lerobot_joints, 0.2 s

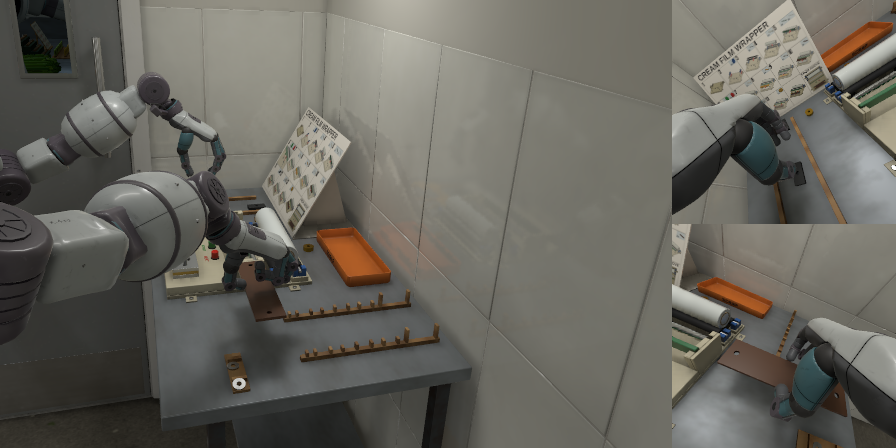R joints 83 49 -87 110 37 -56 78, 701 -116 898, 0 21 -98, 100 1 1, 30, tips 24 24 136, 24 92 136, 9 56 81. L joints 28 33 16 106 37 -86 -4, 645 512 937, -1 -1 -100, -100 0 1, 40, tips 22 -28 153, 34 -88 154, 9 -88 154. Torso joints 518. Base. Camera 523 -1140 1476, 28 88 -39, 96 -28 5
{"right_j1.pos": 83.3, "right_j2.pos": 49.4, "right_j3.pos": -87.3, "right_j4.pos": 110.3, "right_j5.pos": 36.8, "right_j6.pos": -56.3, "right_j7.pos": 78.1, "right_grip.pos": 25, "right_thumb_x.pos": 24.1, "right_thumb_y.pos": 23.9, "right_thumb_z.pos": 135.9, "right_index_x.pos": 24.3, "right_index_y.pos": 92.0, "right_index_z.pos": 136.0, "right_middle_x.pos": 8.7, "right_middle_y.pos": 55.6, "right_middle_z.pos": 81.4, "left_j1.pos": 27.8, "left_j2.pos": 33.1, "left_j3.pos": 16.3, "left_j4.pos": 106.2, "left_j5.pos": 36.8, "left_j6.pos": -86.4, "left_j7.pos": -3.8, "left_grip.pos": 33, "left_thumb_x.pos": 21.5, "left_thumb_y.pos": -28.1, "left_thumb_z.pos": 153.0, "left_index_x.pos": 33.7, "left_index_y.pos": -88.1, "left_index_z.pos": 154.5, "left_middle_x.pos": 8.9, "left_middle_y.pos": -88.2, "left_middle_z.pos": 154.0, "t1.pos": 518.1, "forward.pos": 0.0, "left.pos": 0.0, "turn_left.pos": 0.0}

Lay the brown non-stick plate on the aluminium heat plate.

{"right_j1.pos": 83.2, "right_j2.pos": 46.2, "right_j3.pos": -87.3, "right_j4.pos": 112.6, "right_j5.pos": 34.8, "right_j6.pos": -60.9, "right_j7.pos": 81.6, "right_grip.pos": 12, "right_thumb_x.pos": 25.9, "right_thumb_y.pos": 42.0, "right_thumb_z.pos": 130.9, "right_index_x.pos": 27.3, "right_index_y.pos": 76.1, "right_index_z.pos": 130.2, "right_middle_x.pos": 8.7, "right_middle_y.pos": 55.3, "right_middle_z.pos": 80.6, "left_j1.pos": 27.7, "left_j2.pos": 33.1, "left_j3.pos": 16.3, "left_j4.pos": 106.2, "left_j5.pos": 36.7, "left_j6.pos": -86.4, "left_j7.pos": -3.8, "left_grip.pos": 33, "left_thumb_x.pos": 21.6, "left_thumb_y.pos": -28.7, "left_thumb_z.pos": 153.0, "left_index_x.pos": 33.7, "left_index_y.pos": -87.4, "left_index_z.pos": 154.4, "left_middle_x.pos": 8.9, "left_middle_y.pos": -87.8, "left_middle_z.pos": 154.2, "t1.pos": 518.6, "forward.pos": 0.0, "left.pos": 0.1, "turn_left.pos": 0.0}
